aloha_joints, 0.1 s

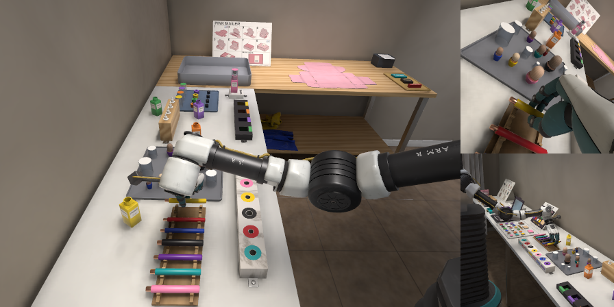R joints 47 22 51 154 86 -104, 585 -464 58, 2 -10 -100, -1 -100 10, 9, tips 15 35 124, 24 58 126, 6 60 125, -9 40 60, -21 40 54. Torso joints 375. Base. Camera 479 109 620, -3 -82 -57, -100 1 3
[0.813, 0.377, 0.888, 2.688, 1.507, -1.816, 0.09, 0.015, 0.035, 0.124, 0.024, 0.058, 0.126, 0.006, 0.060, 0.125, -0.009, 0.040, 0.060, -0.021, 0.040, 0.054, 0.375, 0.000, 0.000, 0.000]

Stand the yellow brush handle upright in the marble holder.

[0.699, 0.403, 1.113, 2.716, 1.549, -1.757, 0.00, 0.016, 0.045, 0.122, 0.023, 0.053, 0.124, 0.006, 0.056, 0.123, -0.010, 0.040, 0.058, -0.021, 0.040, 0.052, 0.375, 0.000, 0.000, 0.000]
